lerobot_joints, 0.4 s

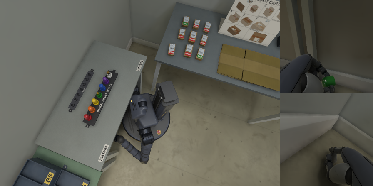R joints 5 39 122 37 -25 -19 10, -22 -873 -4, 2 -28 -96, -42 -87 25, 34, tips 33 78 95, 24 124 115, 4 129 120, -10 37 59, -22 38 54. L joints 11 34 -38 134 7 -55 71, 457 40 268, 29 -62 -73, -95 -6 -32, 12, tips 16 -27 124, 16 -63 126, 7 -45 63, -11 -43 56, -22 -42 51. Torso joints 22. Base. Camera 143 249 1777, -9 -33 -94, -96 27 0
{"right_j1.pos": 5.2, "right_j2.pos": 38.9, "right_j3.pos": 121.8, "right_j4.pos": 36.6, "right_j5.pos": -25.1, "right_j6.pos": -18.7, "right_j7.pos": 9.7, "right_grip.pos": 35, "right_thumb_x.pos": 32.6, "right_thumb_y.pos": 78.0, "right_thumb_z.pos": 94.8, "right_index_x.pos": 23.6, "right_index_y.pos": 124.5, "right_index_z.pos": 114.6, "right_middle_x.pos": 4.3, "right_middle_y.pos": 128.6, "right_middle_z.pos": 120.1, "right_ring_x.pos": -9.9, "right_ring_y.pos": 37.4, "right_ring_z.pos": 59.2, "right_little_x.pos": -22.0, "right_little_y.pos": 37.5, "right_little_z.pos": 54.4, "left_j1.pos": 10.6, "left_j2.pos": 33.9, "left_j3.pos": -37.8, "left_j4.pos": 134.1, "left_j5.pos": 6.7, "left_j6.pos": -55.0, "left_j7.pos": 71.0, "left_grip.pos": 12, "left_thumb_x.pos": 15.6, "left_thumb_y.pos": -27.4, "left_thumb_z.pos": 124.3, "left_index_x.pos": 15.6, "left_index_y.pos": -63.0, "left_index_z.pos": 125.9, "left_middle_x.pos": 6.6, "left_middle_y.pos": -45.3, "left_middle_z.pos": 63.0, "left_ring_x.pos": -10.5, "left_ring_y.pos": -43.4, "left_ring_z.pos": 55.7, "left_little_x.pos": -22.0, "left_little_y.pos": -41.8, "left_little_z.pos": 51.0, "t1.pos": 21.7, "forward.pos": 0.0, "left.pos": 0.0, "turn_left.pos": 0.0}

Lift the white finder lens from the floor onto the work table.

{"right_j1.pos": 7.9, "right_j2.pos": 34.8, "right_j3.pos": 119.2, "right_j4.pos": 44.0, "right_j5.pos": -22.2, "right_j6.pos": -21.6, "right_j7.pos": 7.6, "right_grip.pos": 35, "right_thumb_x.pos": 32.5, "right_thumb_y.pos": 78.4, "right_thumb_z.pos": 95.3, "right_index_x.pos": 23.7, "right_index_y.pos": 126.3, "right_index_z.pos": 113.1, "right_middle_x.pos": 4.3, "right_middle_y.pos": 129.2, "right_middle_z.pos": 119.7, "right_ring_x.pos": -9.9, "right_ring_y.pos": 37.6, "right_ring_z.pos": 58.8, "right_little_x.pos": -21.5, "right_little_y.pos": 37.2, "right_little_z.pos": 54.7, "left_j1.pos": 10.5, "left_j2.pos": 33.9, "left_j3.pos": -37.8, "left_j4.pos": 134.1, "left_j5.pos": 6.7, "left_j6.pos": -54.9, "left_j7.pos": 71.0, "left_grip.pos": 0, "left_thumb_x.pos": 17.0, "left_thumb_y.pos": -39.5, "left_thumb_z.pos": 121.3, "left_index_x.pos": 16.6, "left_index_y.pos": -51.9, "left_index_z.pos": 122.4, "left_middle_x.pos": 6.6, "left_middle_y.pos": -45.3, "left_middle_z.pos": 63.0, "left_ring_x.pos": -10.3, "left_ring_y.pos": -42.8, "left_ring_z.pos": 55.8, "left_little_x.pos": -21.4, "left_little_y.pos": -41.1, "left_little_z.pos": 51.0, "t1.pos": 21.7, "forward.pos": -0.1, "left.pos": 0.0, "turn_left.pos": 0.0}
